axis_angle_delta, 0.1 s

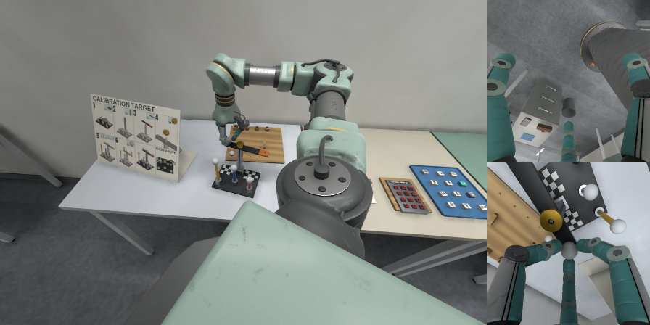R 384 -485 195, 0 1 -100, 72 70 0, 23, tips 0 -19 146, 17 11 146, -17 10 145. L 360 273 430, 0 0 -100, 0 -100 0, 142, tips 0 82 147, 71 -41 147, -71 -41 147. Base. Head -59 48. Camera 65 -69 647, 34 -57 -75, -86 -52 0

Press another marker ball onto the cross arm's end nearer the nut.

right position: 1.7 -0.5 1.2; rotation: 0.09 0.10 -0.99 0.5; gripper: 4.0; thumb: 0.0 -1.3 0.0; index: 1.1 0.6 0.0; middle: -1.1 0.6 0.1
left position: 0.0 0.0 0.0
base: 0.0 0.0 0.0
